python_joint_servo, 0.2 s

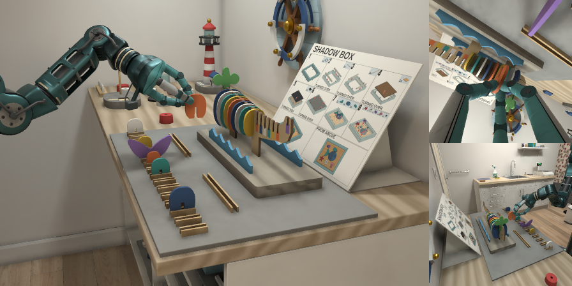R joints -68 21 105 -56 -89 -66, 406 450 158, 56 59 -58, -73 69 0, 1, tips 0 -14 151, 5 3 152, -5 3 152. Torso joints 655. Base. Camera 970 -478 406, -44 84 -32, 89 47 0
arm.servo_j([-1.189, 0.373, 1.831, -0.975, -1.550, -1.160])
arm.gripper.move(0.001)
arm.move_thumb(0.000, -0.014, 0.151)
arm.move_index(0.005, 0.003, 0.152)
arm.move_middle(-0.005, 0.003, 0.152)
torso.move(0.655)
base.move(0.000, 0.000, 0.000)

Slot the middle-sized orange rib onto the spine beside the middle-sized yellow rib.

arm.servo_j([-1.075, 0.437, 1.792, -0.903, -1.492, -1.234])
arm.gripper.move(0.026)
arm.move_thumb(0.000, 0.009, 0.138)
arm.move_index(-0.024, -0.013, 0.126)
arm.move_middle(0.024, -0.014, 0.126)
